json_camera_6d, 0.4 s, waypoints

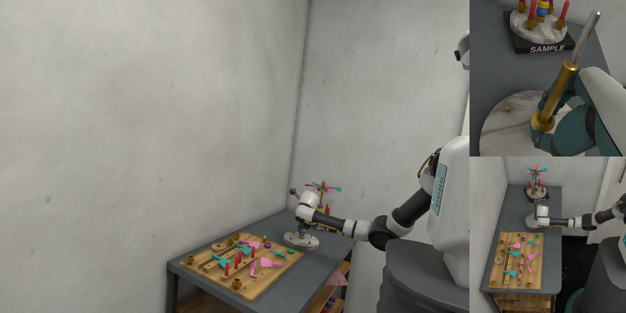R 332 345 1328, -30 85 43, 77 -5 63, 25, tips 15 26 124, 24 65 125, 6 67 125, -10 43 56, -22 42 51. Base. Camera 545, 9 -99 -12
{"arm": {"position": [0.332, 0.345, 1.328], "rotation": [-0.560, -0.520, 0.646, 0.774, -0.050, 0.631], "gripper": 0.025, "thumb": [0.015, 0.026, 0.124], "index": [0.024, 0.065, 0.125], "middle": [0.006, 0.067, 0.125], "ring": [-0.010, 0.043, 0.056], "little": [-0.022, 0.042, 0.051]}, "base": [0.000, 0.000, 0.000]}

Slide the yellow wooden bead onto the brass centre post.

{"arm": {"position": [0.331, 0.346, 1.328], "rotation": [-0.561, -0.516, 0.648, 0.774, -0.048, 0.632], "gripper": 0.035, "thumb": [0.015, 0.020, 0.125], "index": [0.024, 0.071, 0.125], "middle": [0.006, 0.072, 0.126], "ring": [-0.010, 0.043, 0.056], "little": [-0.021, 0.042, 0.051]}, "base": [0.000, 0.000, 0.000]}
